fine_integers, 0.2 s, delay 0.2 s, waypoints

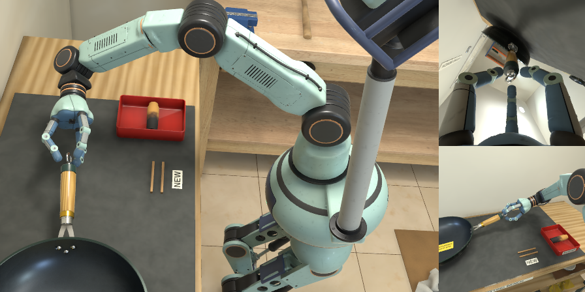R 554 181 139, -15 95 -26, -97 -19 -13, 35, tips 0 -26 146, 22 12 147, -23 13 147. Base. Camera 312 1032 1102, -7 -70 -72, -99 -4 13
55429,18093,13881,-15946,11803,10882,3512,0,-2564,14625,2188,1231,14665,-2252,1286,14661,0,0,0

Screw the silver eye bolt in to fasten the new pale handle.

55617,18060,13633,-18289,3394,4922,3646,0,-2589,14610,2146,1197,14656,-2327,1354,14710,5,-34,0
